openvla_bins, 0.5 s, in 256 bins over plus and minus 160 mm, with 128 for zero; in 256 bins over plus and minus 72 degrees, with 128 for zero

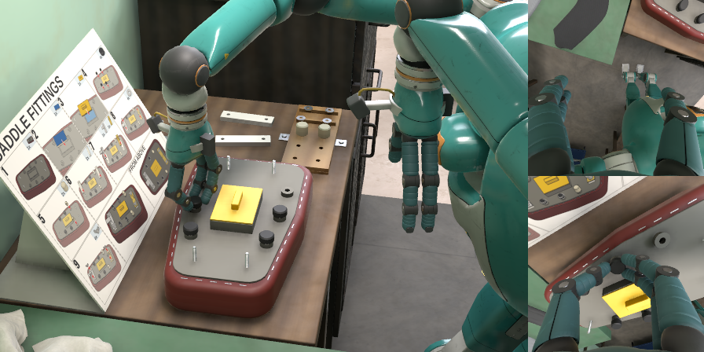R -114 36 1423, 1 82 58, 57 -48 67, 14, tips 0 -16 144, 12 15 146, -12 15 146. L 178 10 1101, -1 83 56, -6 -56 83, 126, tips 0 75 145, 12 -74 147, -12 -74 147. Base. Camera 912, 1 -83 -56

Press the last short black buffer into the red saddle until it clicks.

143 93 129 128 127 127 43 128 124 129 128 132 128 128 132 128 128 128 128 128 128 128 255 128 128 128 128 128 128 128 128 128 128 128 128
